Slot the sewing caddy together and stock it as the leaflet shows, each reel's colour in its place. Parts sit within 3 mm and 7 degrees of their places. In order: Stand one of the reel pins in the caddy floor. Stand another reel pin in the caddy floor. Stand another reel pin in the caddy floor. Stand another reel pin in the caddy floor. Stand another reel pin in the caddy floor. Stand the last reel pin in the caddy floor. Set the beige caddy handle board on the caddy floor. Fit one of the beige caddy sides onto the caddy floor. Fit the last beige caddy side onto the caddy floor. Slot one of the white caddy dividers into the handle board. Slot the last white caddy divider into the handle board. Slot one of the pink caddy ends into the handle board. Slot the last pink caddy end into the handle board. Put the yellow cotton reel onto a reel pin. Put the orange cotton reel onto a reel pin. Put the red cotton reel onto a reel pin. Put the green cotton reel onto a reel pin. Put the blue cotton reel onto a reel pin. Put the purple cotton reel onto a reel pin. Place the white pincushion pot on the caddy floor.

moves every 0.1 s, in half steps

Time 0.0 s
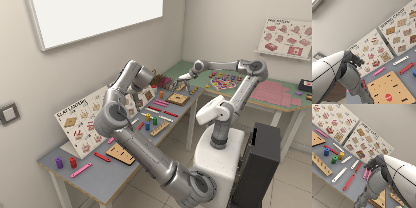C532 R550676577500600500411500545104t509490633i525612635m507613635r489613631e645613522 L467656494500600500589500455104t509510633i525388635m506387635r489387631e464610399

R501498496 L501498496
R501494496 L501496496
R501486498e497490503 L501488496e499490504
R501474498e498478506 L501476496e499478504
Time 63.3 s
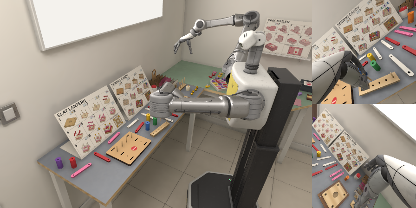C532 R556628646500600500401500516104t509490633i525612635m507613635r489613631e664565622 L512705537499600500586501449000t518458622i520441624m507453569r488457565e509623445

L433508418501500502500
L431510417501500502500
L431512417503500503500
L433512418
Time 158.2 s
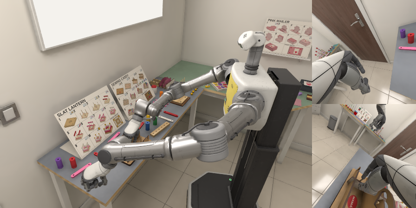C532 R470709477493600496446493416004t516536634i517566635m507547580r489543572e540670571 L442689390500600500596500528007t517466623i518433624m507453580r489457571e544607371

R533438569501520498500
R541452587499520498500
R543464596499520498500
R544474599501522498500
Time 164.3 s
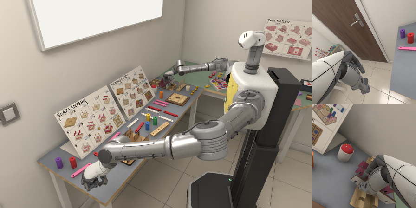C532 R531717689500600500414500551005t516536634i517566635m507547580r489543572e638654652 L442689391500600500596500528007t517466623i518433624m507453580r489457571e544608371

R502496501
hold
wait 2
Rt500502500i500498500
Rt501504500i500496500
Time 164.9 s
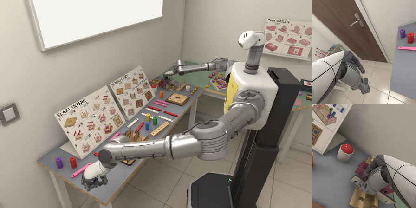C532 R531717689500600500414500551004t516536634i517566635m507547580r489543572e638654652 L442689391500600500596500528007t517466623i518433624m507453580r489457571e544608371

hold
Rt500503500i500496500
Rt500503500i500496500
Ri500496500
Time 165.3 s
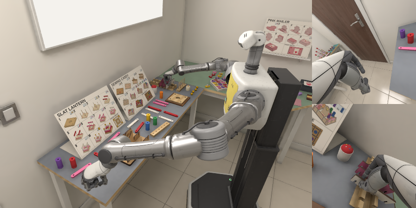C532 R531717689500600500414500551000t517540634i517561636m507547580r489543572e638654652 L442689391500600500596500528007t517466623i518433624m507453580r489457571e544608371

Rt500499500i500498500
Rt501511496i502488495m500500499r500501498
Rt502523490i504477489m500500497r501500497
Rt504532485i506470484m500500496r501500497
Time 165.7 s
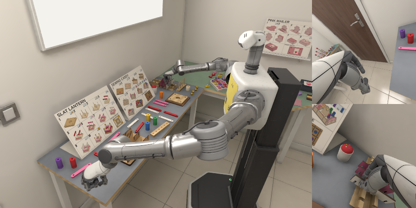C532 R531717689500600500414500551000t517541633i518558635m507547579r489544570e638654652 L442689391500600500596500528007t517466623i518433624m507453580r489457571e544608371

R502490499t503531485i505471484r500500497
R502476499t503530486m500500497r500500497
R502462499t503530485m500500497r500500497
R502456499t503530485m500500497r500500497
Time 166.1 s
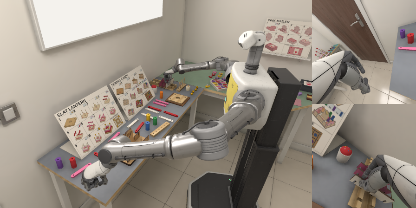C532 R531713689500600500414500551000t517542633i518558635m507547574r489543566e639652652 L442689391500600500596500528007t517466623i518433624m507453580r489457571e544608371

R502454499t503530486m500500497r500501497
R502458499t503529486m500500497r500501497
R502470501t504530486m500500497r500501497
Rt504530486m500500497r500501498
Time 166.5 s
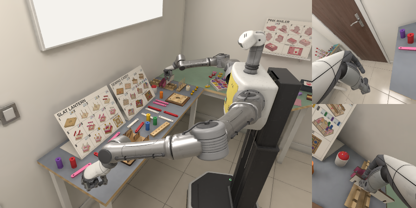C532 R532705689500600500414500551000t517542633i518558635m507547571r489545562e640646653 L442689391500600500596500528007t517466623i518433624m507453580r489457571e544608371

Rt504530486m500501498
R502498499t504530486m500501498r500502499
Rt504530486m500501499
Rt504530486
Rt506529486r499498504
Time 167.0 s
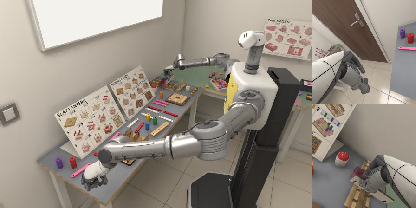C532 R531705689500600500414500551000t517543633i518558635m507548568r489547560e640646653 L442689391500600500596500528007t517466623i518433624m507453580r489457571e544608371

hold
Rr499497503
Rr500497502
Rr500497502
Rr501497502
Rr501497503
